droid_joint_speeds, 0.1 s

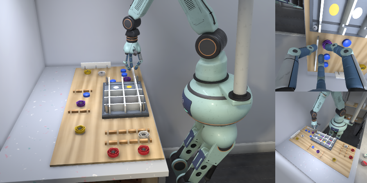R joints 36 22 121 3 32 -15, 323 -256 105, 0 -4 -100, 91 -40 1, 24, tips 0 -20 147, 18 10 147, -18 10 146. Torso joints 300. Base. Camera 448 1194 685, -9 -89 -45, -99 11 0

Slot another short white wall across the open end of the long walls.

[0.39, 0.25, -0.41, 0.04, 0.18, -1.09, 0.83, 0.000, 0.000, 0.000, 0.000, 0.000, 0.000, 0.000, 0.000, 0.000, 0.000, 0.000, 0.000, 0.00]
